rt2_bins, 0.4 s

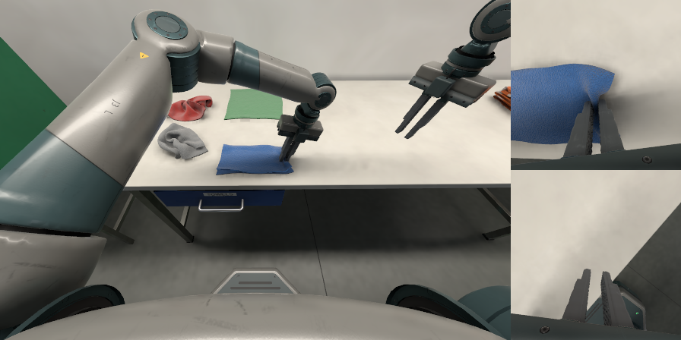R 531 -450 960, 0 0 -100, -87 -50 0, 18. L 554 -110 816, 0 20 -98, 0 -98 -20, 10. Base. Head 0 52. Camera 129 -3 1290, 61 0 -79, 0 -100 0

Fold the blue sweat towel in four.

0 128 128 128 128 128 128 219 129 133 142 115 127 128 245 128 128 128 128 128
